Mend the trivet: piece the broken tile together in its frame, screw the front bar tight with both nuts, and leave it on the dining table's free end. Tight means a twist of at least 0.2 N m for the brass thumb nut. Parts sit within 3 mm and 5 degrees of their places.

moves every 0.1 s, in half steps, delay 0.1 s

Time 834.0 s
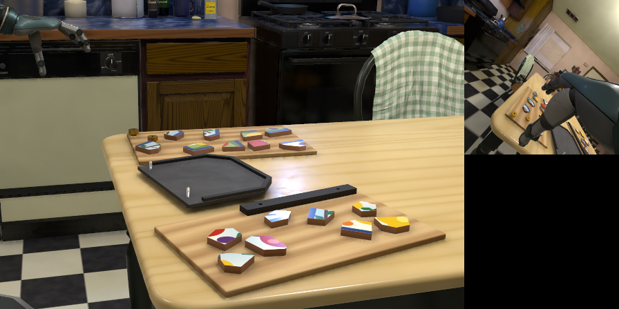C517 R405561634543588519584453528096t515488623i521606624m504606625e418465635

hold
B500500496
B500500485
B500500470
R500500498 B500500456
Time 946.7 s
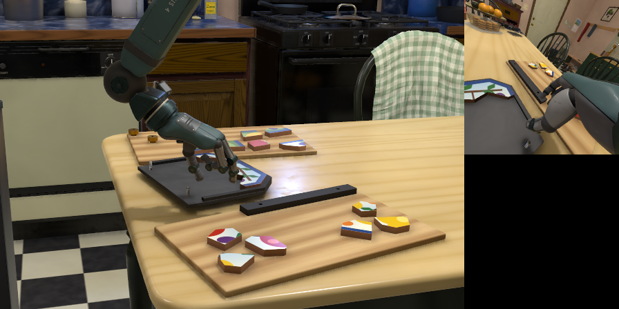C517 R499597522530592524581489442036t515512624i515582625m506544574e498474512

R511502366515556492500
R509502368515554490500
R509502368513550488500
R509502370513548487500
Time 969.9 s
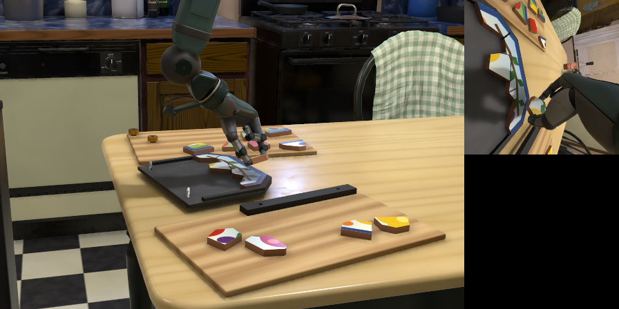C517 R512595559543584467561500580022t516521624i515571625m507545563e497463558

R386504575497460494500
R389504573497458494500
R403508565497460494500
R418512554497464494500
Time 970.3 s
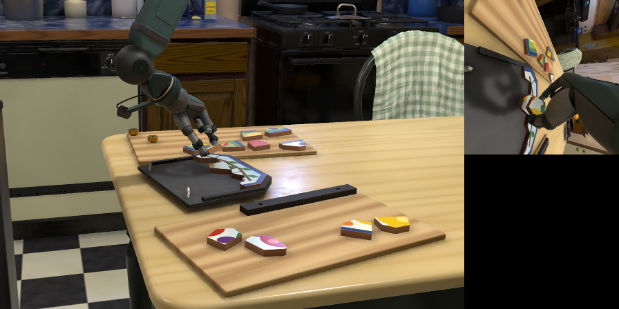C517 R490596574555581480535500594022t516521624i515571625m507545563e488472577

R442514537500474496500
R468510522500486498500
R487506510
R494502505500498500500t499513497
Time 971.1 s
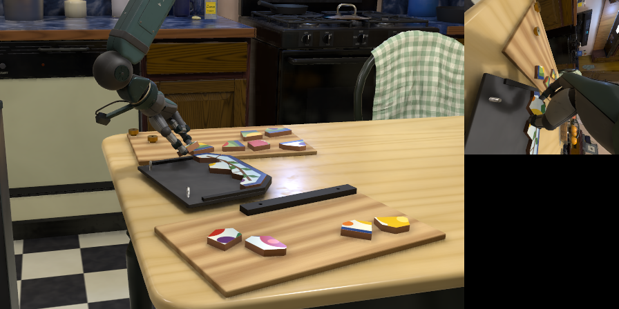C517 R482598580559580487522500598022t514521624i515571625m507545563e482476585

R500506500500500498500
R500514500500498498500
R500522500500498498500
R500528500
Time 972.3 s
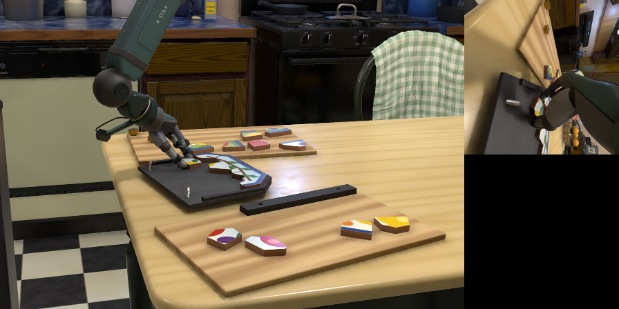C517 R481606580560579487521500598027t514518624i515575625m507545563e480484584

Rm500499505
Ri500501500m500498507
Rt501500500m500499507
Rm500500506
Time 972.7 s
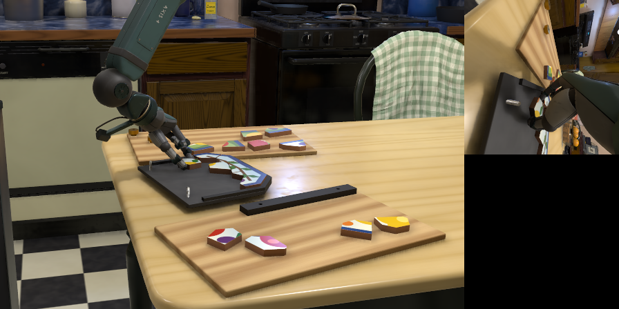C517 R481606580560579487521500598028t514517624i515577625m507543570e480484584

hold
R500498498
R500494498
R500486500m500500501
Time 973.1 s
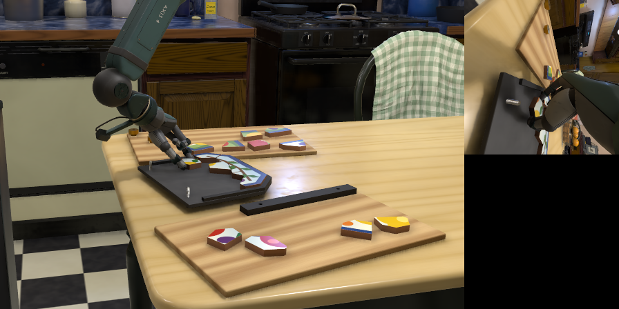C517 R481605579560579487521500598028t515517624i515577625m507543573e480484584

R502478500502502502500
R502480500505510509500
R504488500512522521500
R506492501521536530500
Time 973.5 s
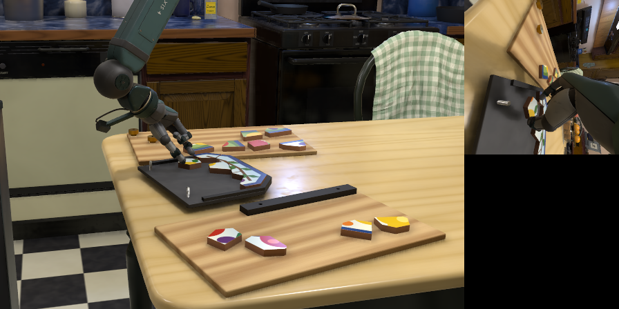C517 R482602580553584486529497596028t515517624i515577625m507543574e482478584

R506494499528548537500
R504494500534552536500
R504494498536554532500
R502494496539556528500
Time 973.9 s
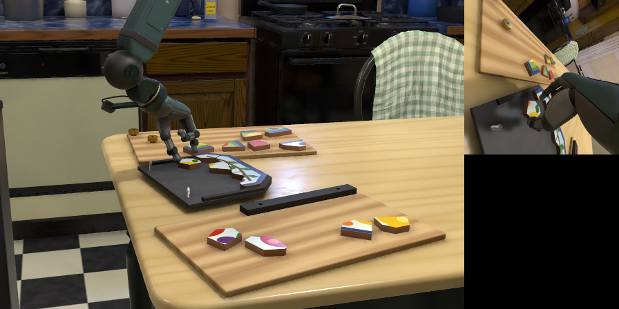C517 R481601580525597494563489576028t515517624i515577625m507543574e485473581

R501496494545556525500
R499498494548554519500
R499498492550550512500
R499498492547544507500
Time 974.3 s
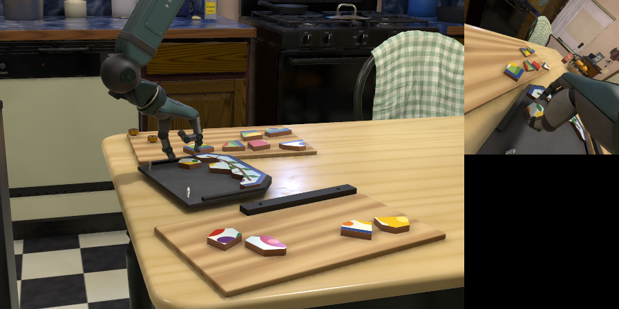C517 R481600580513597521590480540028t515517624i515577625m507543574e487478577

R497502494541534503500
R500508496526520501500
R500514498512508501500
R500516498504502500500
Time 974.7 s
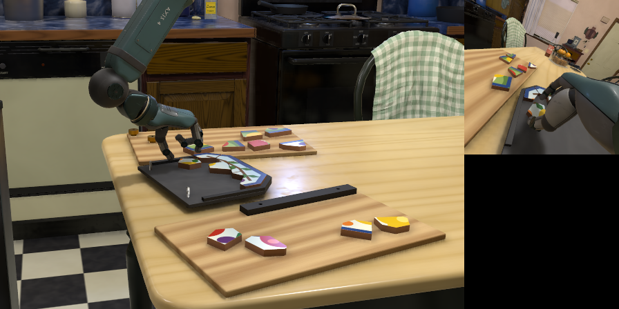C517 R481602580516591538595476519028t515517624i515577625m507543574e486486575

R500512498
R500508498
R500502500500500500500
hold
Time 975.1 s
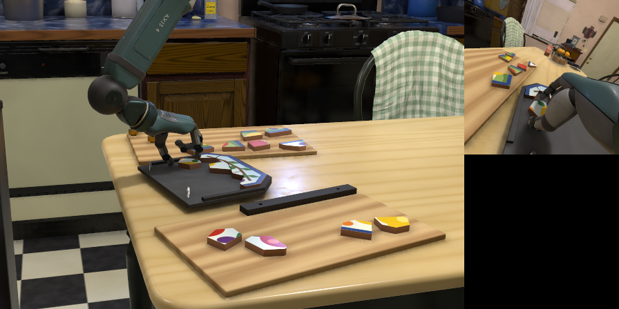C517 R481604579516591538595475519028t515517624i515577625m507543574e485488574

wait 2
R504500500
R510500501500502500500
R520500502
R526500501500504500500
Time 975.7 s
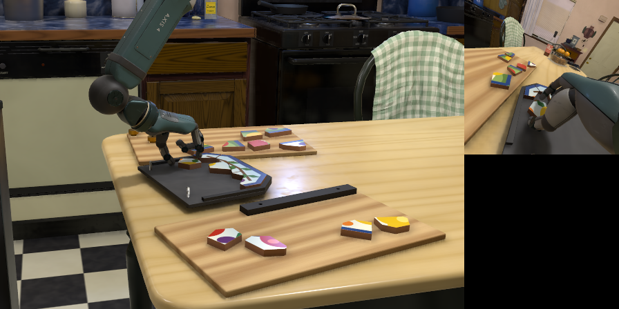C517 R482604580516591538595475518028t515517624i515577625m507543574e486487574

R530500501500504500500
R532500502500504500500
R532500502500504500500
R530500501500504500500
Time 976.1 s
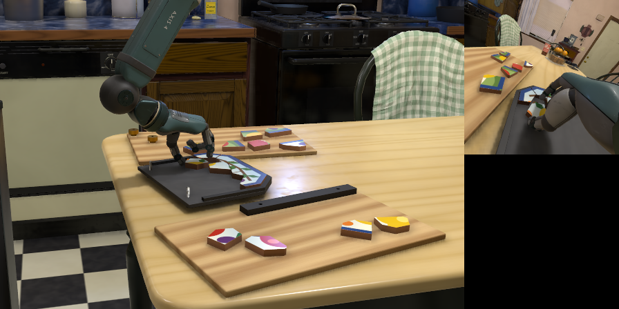C517 R489604580518591538596475515028t515517624i515577625m507543574e488485572

R524500499500504500500
R518498500
R510498501
hold
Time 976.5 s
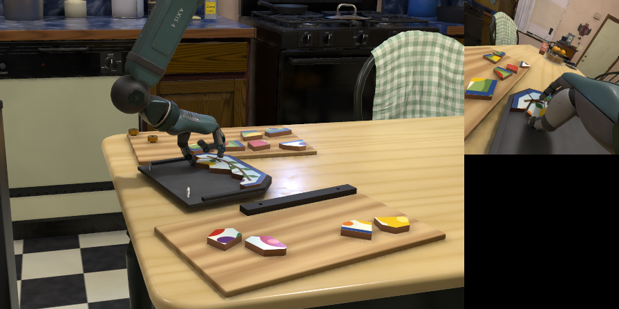C517 R493604580519591537596475513029t515517624i515577625m507543574e489483570

hold
hold
hold
R500496500
R500490498
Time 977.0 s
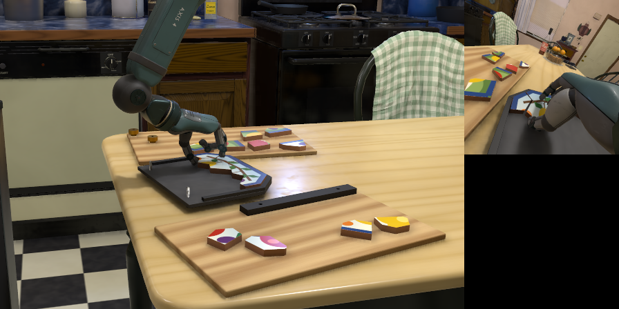C517 R494603580519591537596475513029t515517624i515577625m507543574e489483570

R502486496498500500500
R505484491492498499500
R514488478482494498500
R521496469475492495500
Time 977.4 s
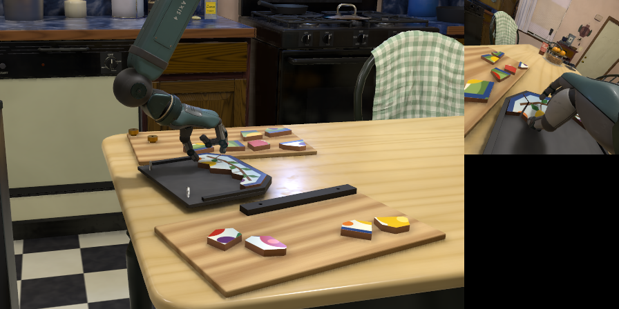C517 R495600578519593531595475516029t515517624i515577625m507543574e491478569

R517506474479494496500
R510512485490496497500
R503514494
R500514498498500500500
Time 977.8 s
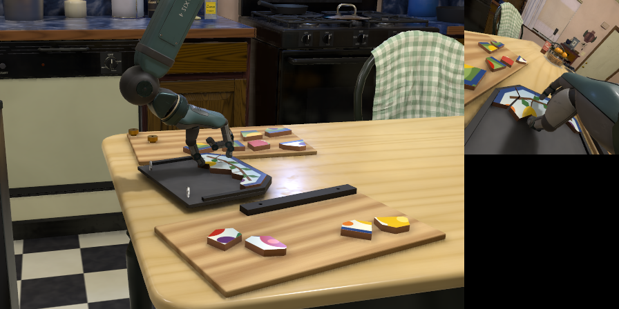C517 R497602574520595523594475522029t515517624i515577625m507543574e493479566

hold
R500504500
hold
hold
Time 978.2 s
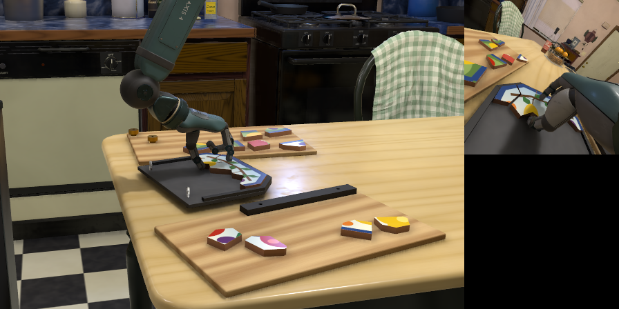C517 R498604574520595522594475522029t515517624i515577625m507543574e492479566

hold
R500498502500500500500
R501498506500498500500
R501500510500496500500
R501500512
R501500508
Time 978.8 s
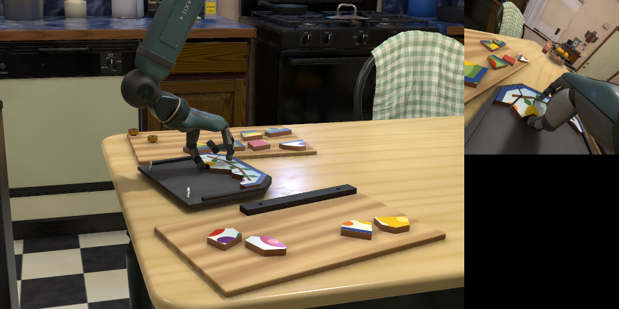C517 R498604575519595523594475524029t515517624i515577625m507543574e492479567

hold
hold
hold
hold
R500494500
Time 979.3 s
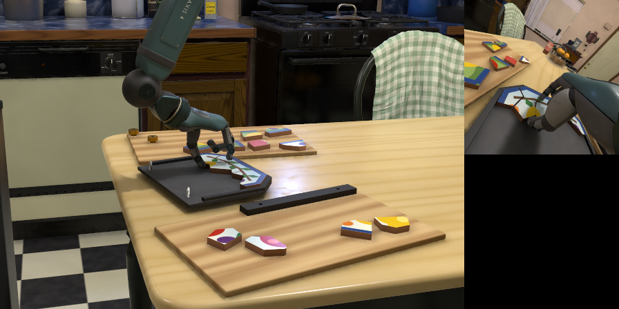C517 R498604576519595523594475524029t515517624i515577625m507543574e492479567

R500490500
R502484498
R507484491498502498500
R521488475494504499500
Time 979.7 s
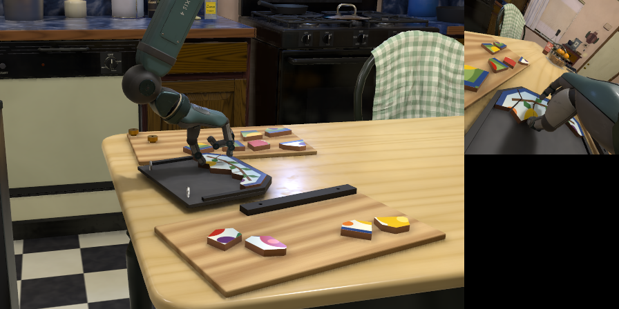C517 R498601575520595522594475524029t515517624i515577625m507543574e493476567

R536496462492508499500
R543498455492510497500
R541500455492508497500
R527506469494506499500
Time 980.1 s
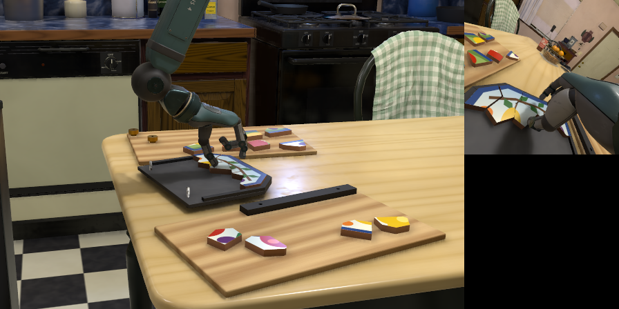C517 R507600567522596515595475519029t515517624i515577625m507543574e496474558

R512512485496502500500
R503516494
R502516498
hold
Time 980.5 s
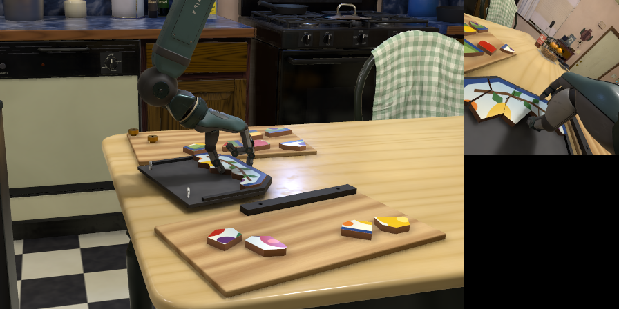C517 R508603565522597513595475519029t515517624i515577625m507543574e497476556

R500502498
hold
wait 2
R500500504
R501500508500498500500
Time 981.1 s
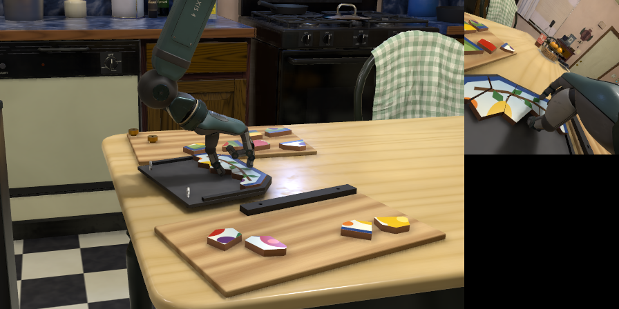C517 R508604564522597513595475519029t515517624i515577625m507543574e496476556

R501500512500496500500
R502500514
hold
hold
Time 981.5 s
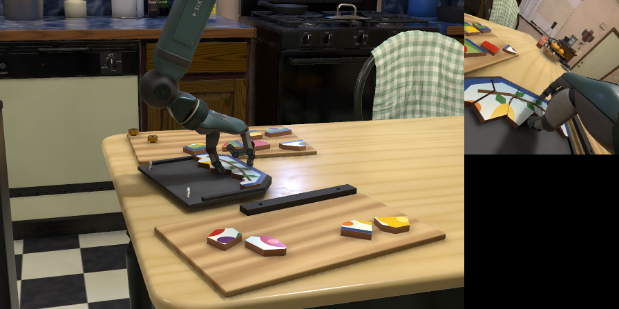C517 R508604567522597514595475521029t515517624i515577625m507543574e496476558

hold
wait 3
R498500502500498500500
R498500504
hold
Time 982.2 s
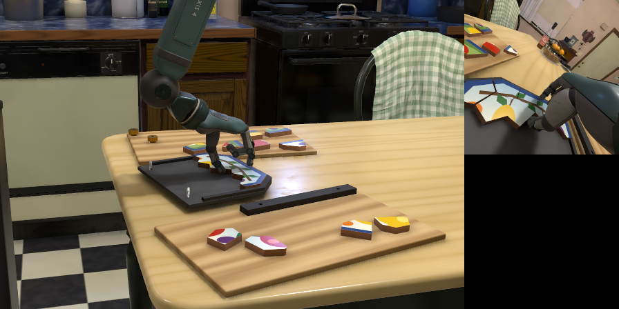C517 R508604567522597514595475522029t515517624i515577625m507543574e496476559

hold
Rt500500501
hold
hold
Rt501500500
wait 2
R500490500497500506500
R502478500492498517500
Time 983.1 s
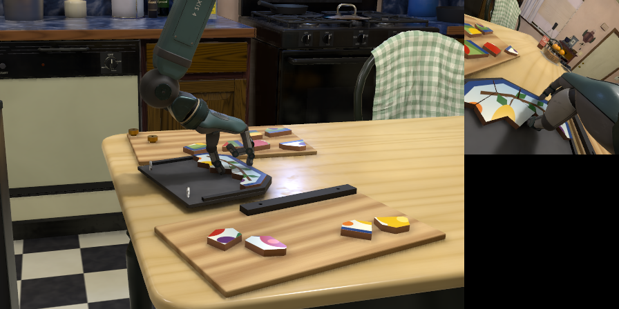C517 R508604568521597514595476522029t515516625i515577625m507543574e496474559

R506470499482494534500
R506468499475490549500t500506500i500495500
R504474500477490547500
R502488498484492534500i500495500
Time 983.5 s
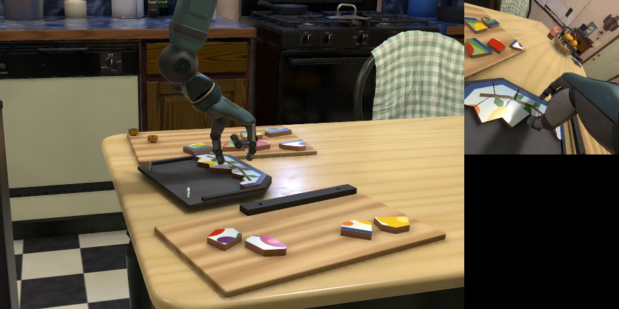C517 R508598567495600501596505528025t516519625i515574625m507543574e497455559

R502496498492494517500i500499500
R502498500t500505499i501495499m500500499
Rt500501500i500499500m499500500
R500500500500500500500t500505499i500495499m500500499
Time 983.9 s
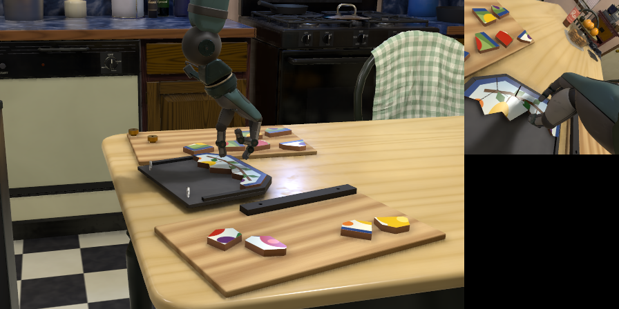C517 R508597567484599495594517530018t516524624i516570625m507543574e497452559

Rt500499500i500501500m500500501
Rt500505499i500496499m500501500
Rt500499500i500502500m500501501
Rt500504500i500497500m500500499
Rt500498501i500501501m500500501
R500506498
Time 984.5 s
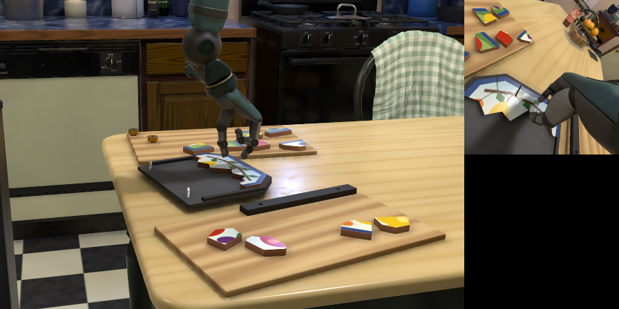C517 R508597567484599495594517530014t516527624i516568625m506543574e497452559

R502512496t499497500m500500501
R505520493500502500500
R507524493
R504518496500502500500
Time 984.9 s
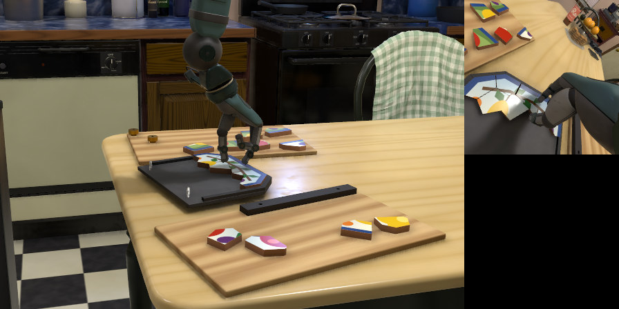C517 R509601566484599495594517529017t515524624i516569625m506543575e497456558

hold
R500504498
R500504498
R500504500
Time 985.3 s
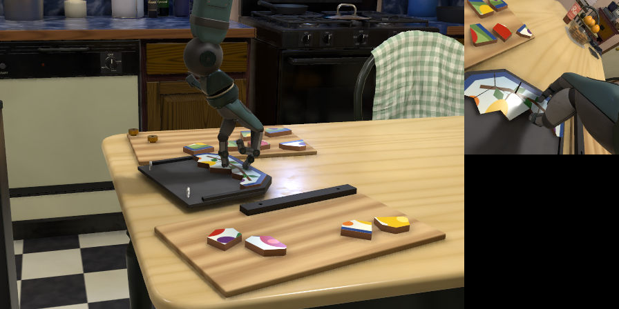C517 R509602565484599495594517529017t515524624i516568625m506543575e497457558

Ri499501500
hold
Ri499502500
R498504500i499503500
R496504502i499503501
R496502504500498502500
R495502507i500504501
R495504507
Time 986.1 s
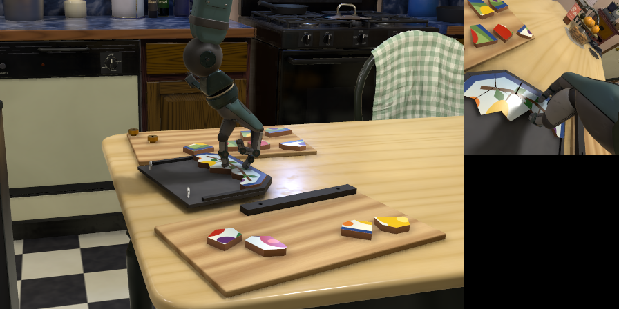C517 R509602566484599495594517530017t515524624i515568625m506543575e497457559

R494504505500498500500
R496504504
hold
R498504502498498502500
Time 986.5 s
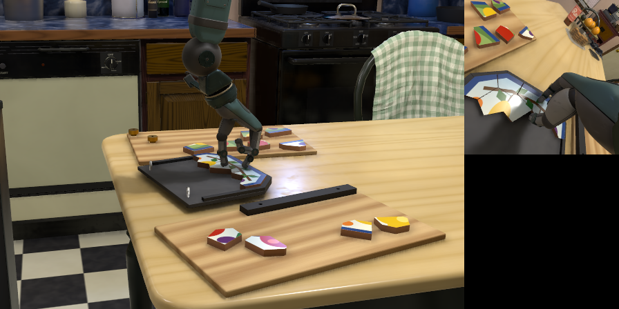C517 R508602567485599495594516530017t515524624i515569625m506543575e497457559

hold
hold
R498502500
R498492500i501503501
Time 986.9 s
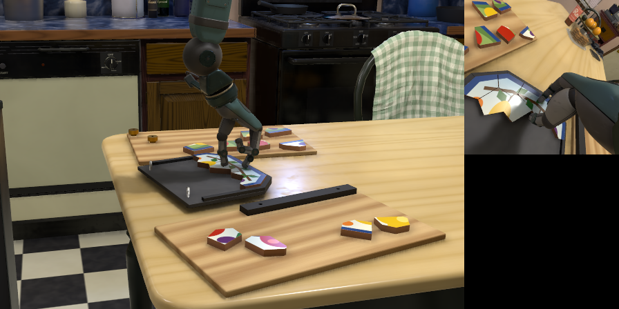C517 R508602567484599495594517531017t515524624i515569625m506543575e497457559

R498478498
R504460485500506500500i500499500
R509452471500510500500
R512458466500510500500i499498499
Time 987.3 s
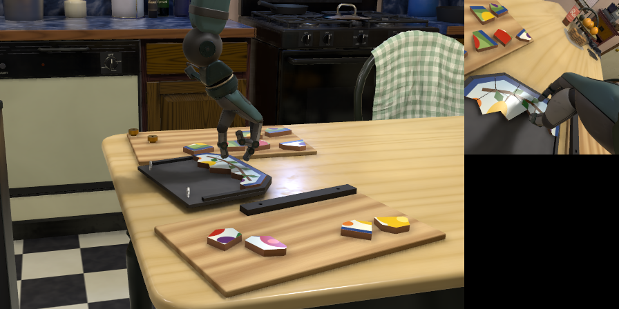C517 R509595564484599495595517528018t515524624i515571626m506543575e497450557

R511472469500508500500
R506486479500506500500i500499500
hold
hold
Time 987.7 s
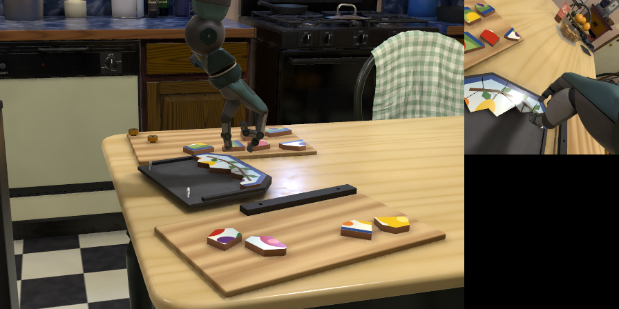C517 R510591560484599496596517523017t515524624i515570626m506543575e498446553

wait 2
R504502496500502500500
R511504487500506500500
R524508467502514498500
R542512445504522496500t500494500i500506500
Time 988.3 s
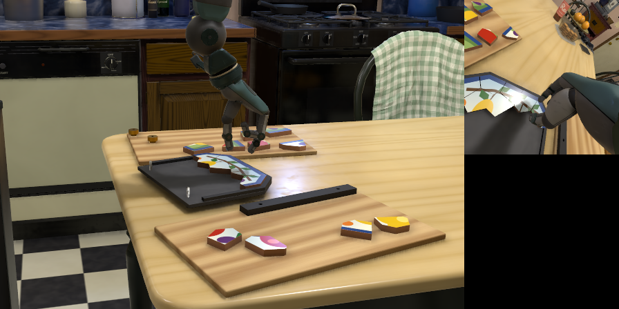C517 R512591558484599497596517520017t515524624i515569626m506543575e499447550

R559514421503528494500t500485500i500515500
R572514403503532494500i500514500
R579516394503532492500
R582516390503532492500t500496500
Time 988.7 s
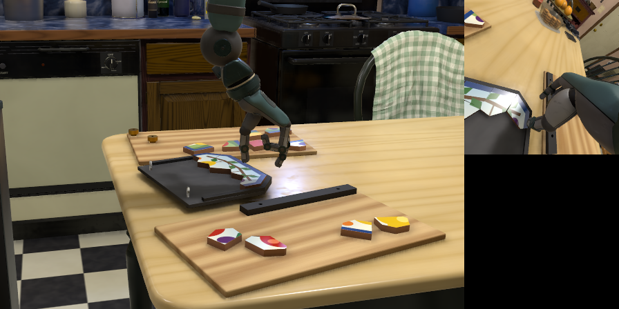C517 R525594541488599503599512500037t515511624i515583626m506543575e501452534

R582512388501530492500
R580508388501528492500
R580504390501526492500
R579502394501524492500
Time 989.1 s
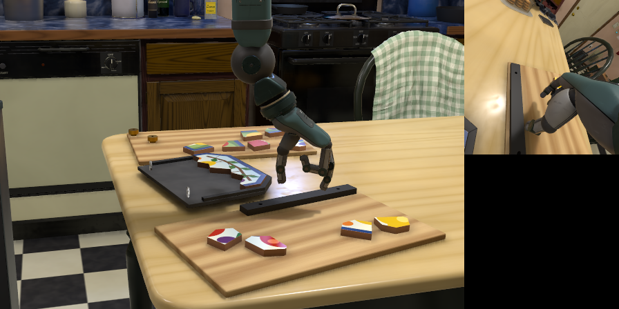C517 R543597519494600507597507478041t515508624i515585626m506543575e500457519

R570506406499520490500
R556510421499516490500
R536510446499510492500
R521506469500506496500
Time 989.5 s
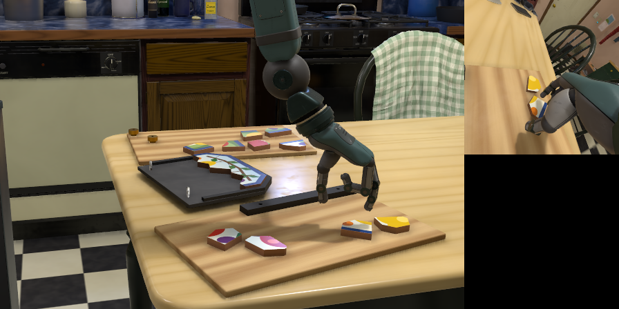C517 R558599500501600508594502465041t515508624i515585626m506543575e498464511

R509504487
hold
hold
hold
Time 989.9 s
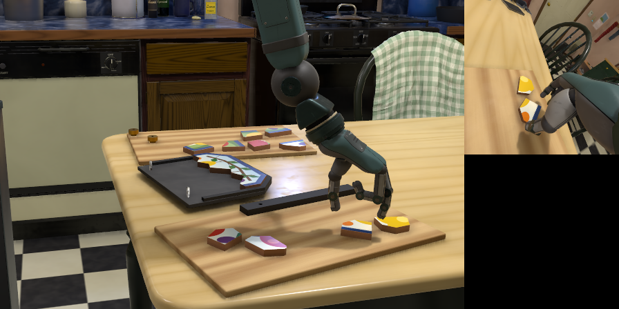C517 R559599498502600507593501464041t515508624i515585626m506543575e498465510

hold
R500502498
R500508498
R498518498500500498500
R498526500
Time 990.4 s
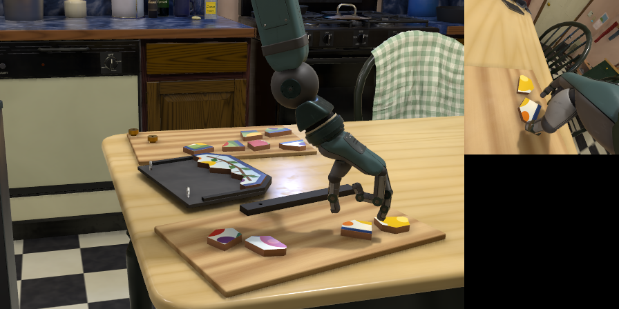C517 R559601498503600507593500463041t515508624i515585626m506543575e498467510

R500530500
R500530500t501501500
R500520500t501505500i500496500m500500499
R500510500t500502500i500498500
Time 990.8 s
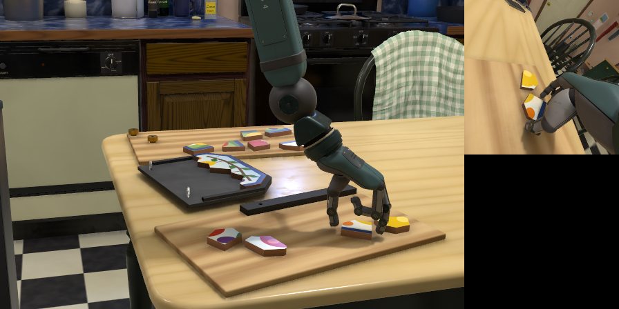C517 R559607498503600507593500463039t515510624i515584626m506543574e497473510

R500504500t500505500i500496500
Rt500499500i500501500
Rt500499500m500500501
Rt500504500i500495500
Ri500496500
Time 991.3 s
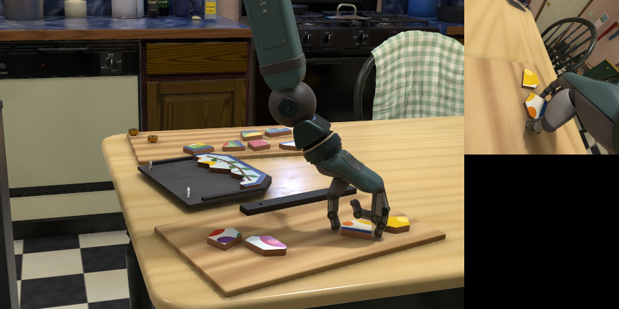C517 R559607498503600507593500463036t515512624i515582626m506543574e497474510

Ri500495500
Rt500504500i500495500
Rt500504500i500494500
Ri500495499m500500499
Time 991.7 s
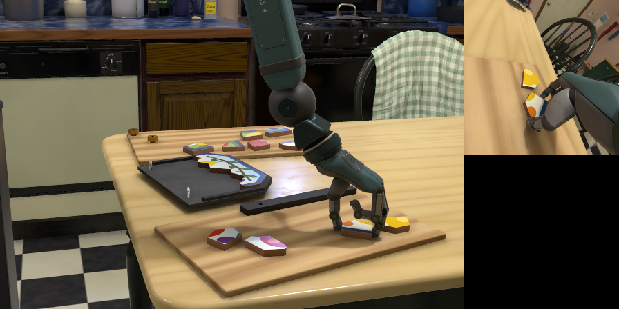C517 R559607498503600507593500463030t515516625i515577626m506543575e497474510

Rt500509499i501491499m500500497
Rt501513498i502487498
Rm500500497
Rt500515498i501486498m500500497
Rm500500497
Rt501514498m500500497
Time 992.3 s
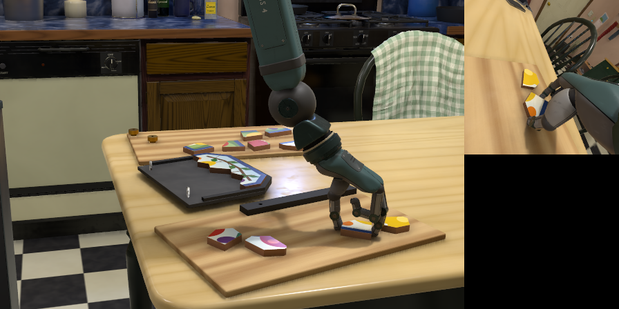C517 R559607498503600507593500463028t515517624i515576626m506544570e497474510

hold
R500498500m500500497
R500492500
R500482500498498500500m500500497
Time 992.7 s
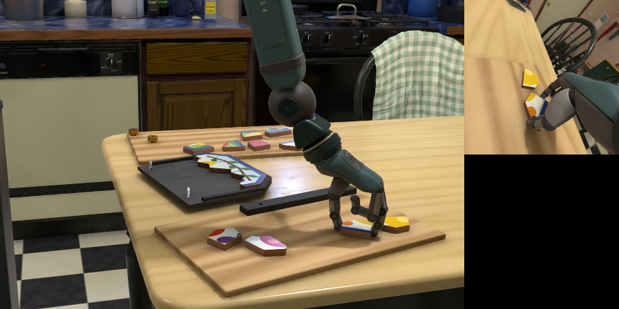C517 R559607498503600507593500463028t515517625i515576626m507544566e497473510

R498458502496494504500
R495438509493486509500
R485432524486468520500m500501498
R472440539479450529500
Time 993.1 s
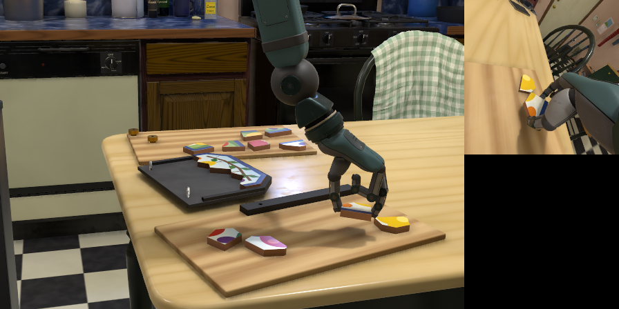C517 R557596500495600501597505475028t515517625i515576626m507544564e499460511

R458460555476436533500
R445482567476428535500
R440496575478424535500
R436500578480422533500
